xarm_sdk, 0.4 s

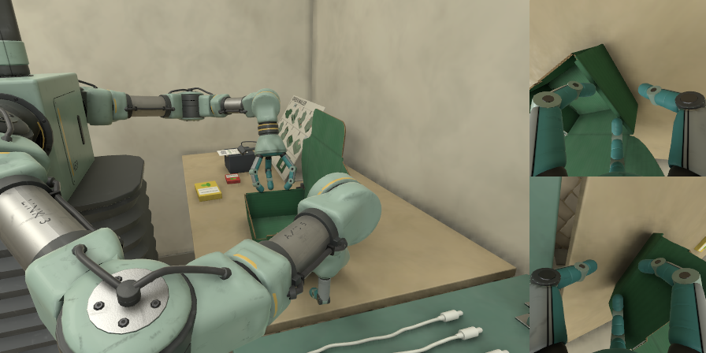R 506 -245 60, 7 58 -81, 10 80 59, 66, tips 0 -41 144, 36 21 144, -36 21 144. L 550 116 86, -4 -32 -95, 12 94 -32, 68, tips 0 41 143, 37 -22 143, -36 -22 143. Base. Camera 287 -734 441, 26 90 -34, 96 -28 -3
right.set_servo_cartesian([506.2, -245.1, 60.1, 143.9, -0.2, 172.8])
right.set_gripper_position(398)
right.move_thumb(0.0, -41.1, 143.6)
right.move_index(35.7, 20.7, 143.6)
right.move_middle(-35.6, 20.8, 143.5)
left.set_servo_cartesian([550.4, 116.2, 85.7, -161.0, 0.1, 172.8])
left.set_gripper_position(405)
left.move_thumb(0.0, 41.1, 143.3)
left.move_index(36.9, -21.8, 142.6)
left.move_middle(-35.5, -21.7, 142.8)
base.move(0.0, 0.0, 0.0)

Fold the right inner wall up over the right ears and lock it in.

right.set_servo_cartesian([512.2, -199.1, 90.3, 142.0, -0.2, 172.9])
right.set_gripper_position(400)
right.move_thumb(0.0, -41.4, 143.5)
right.move_index(35.5, 20.7, 143.5)
right.move_middle(-35.4, 20.9, 143.4)
left.set_servo_cartesian([549.8, 116.4, 75.6, -161.9, -0.1, 172.9])
left.set_gripper_position(384)
left.move_thumb(0.0, 40.9, 143.5)
left.move_index(34.0, -18.6, 144.7)
left.move_middle(-35.5, -18.8, 144.8)
base.move(0.1, 0.0, 0.0)
